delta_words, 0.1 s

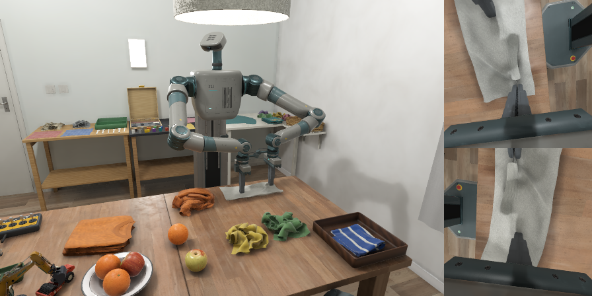R 111 698 1353, 0 100 0, 30 0 -96, 0. L 287 694 1444, 0 100 0, -30 0 95, 3. Base. Camera 712, 0 32 95, 100 0 0

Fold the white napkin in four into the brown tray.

R down 1 L up 10 tipaway 1 open 3 B500500500
